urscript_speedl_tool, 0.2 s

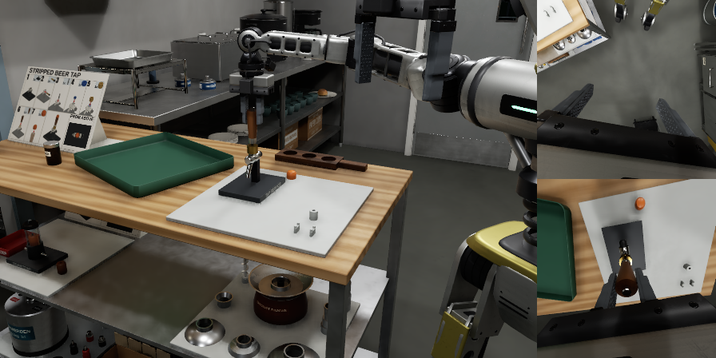R -44 337 1287, 1 100 0, 93 -1 -38, 31. L 152 106 583, 0 100 0, 47 0 -88, 110. Base. Camera 1406, 0 37 93, 100 0 0

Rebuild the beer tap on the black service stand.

speedl(in_tool([-0.003, -0.002, 0.000, -0.02, -0.02, 2.18]), a=5) # right
rq_move(255) # right
speedl(in_tool([0.000, 0.000, 0.000, 0.00, 0.00, 0.00]), a=5) # left
rq_move(0) # left
set_base([0.000, 0.000, 0.00])
